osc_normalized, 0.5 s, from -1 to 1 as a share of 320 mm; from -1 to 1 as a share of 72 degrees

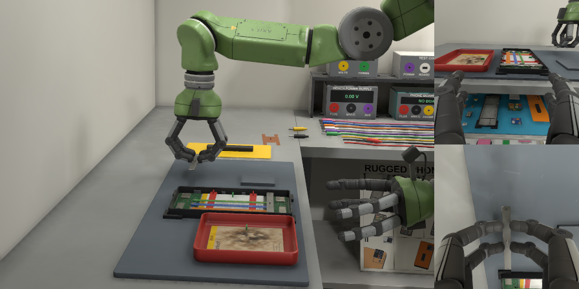R 566 -228 37, 3 1 -100, -100 0 -3, 7, tips 18 -11 130, 18 12 130, -18 12 131, -18 -11 131. L 303 4 27, 99 1 -17, 1 -100 0, 126, tips 18 74 147, 18 -74 147, -18 -74 146, -18 74 147. Base. Camera 428 1026 379, 7 -97 -24, -100 -8 1

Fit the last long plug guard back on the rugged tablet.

[-0.037, 0.370, 0.000, 0.015, -0.033, -0.002, 1.00, 0.000, 0.000, 0.000, 0.000, 0.000, 0.000, 0.000, 0.000, 0.000, 0.000, 0.000, 0.000, 0.000, 0.000, 0.000, 0.000, 0.000, 0.000, -1.00, 0.000, 0.000, 0.000, 0.000, 0.000, 0.000, 0.000, 0.000, 0.000, 0.000, 0.000, 0.000, 0.000, 0.000, 0.000]
